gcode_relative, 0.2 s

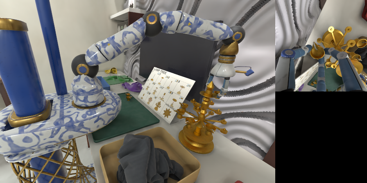R 601 -300 1032, 7 0 -100, -100 1 -7, 29, tips 0 -36 147, 13 9 148, -13 9 148. Base. Camera -2 -592 1255, 45 80 -39, 88 -48 4

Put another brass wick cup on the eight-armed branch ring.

G91 G1 X1.7 Y-42.1 Z-24.3 A-0.2 B0.8 C-3.7 S14.7
